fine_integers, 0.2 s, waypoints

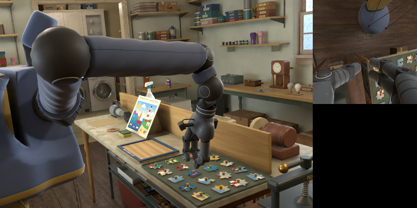R 335 -656 256, 2 35 -94, 35 88 33, 16, tips 0 -20 176, 15 19 178, -15 19 178. Base. Camera -372 -1386 656, 60 78 -20, 78 -62 -8
33495,-65591,25616,-5436,-30058,-5453,1628,0,-1991,17621,1517,1887,17817,-1517,1888,17817,0,0,0

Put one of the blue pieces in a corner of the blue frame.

33856,-63516,23183,-5417,-29980,-5840,1629,0,-2014,17628,1517,1855,17830,-1517,1855,17830,1,-7,-1
